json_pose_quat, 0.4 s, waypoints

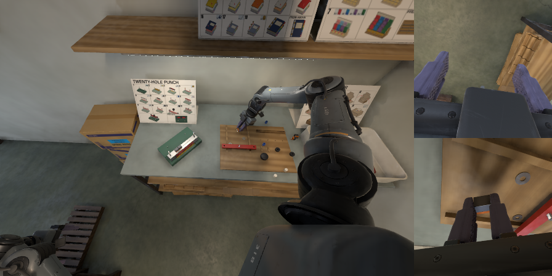R 333 -644 55, 19 28 -94, -86 51 -2, 22. L 604 303 151, 0 0 -100, 58 -82 0, 94. Base. Camera 200 -57 814, 31 -44 -85, -82 -57 0
{"right": {"position": [0.333, -0.644, 0.055], "rotation": [0.153, -0.491, 0.854, 0.078], "gripper": 0.022}, "left": {"position": [0.604, 0.303, 0.151], "rotation": [0.001, -0.953, -0.302, -0.001], "gripper": 0.094}, "base": [0.000, 0.000, 0.000]}

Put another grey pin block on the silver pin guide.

{"right": {"position": [0.291, -0.672, 0.080], "rotation": [0.081, -0.587, 0.803, -0.071], "gripper": 0.000}, "left": {"position": [0.603, 0.303, 0.151]}}
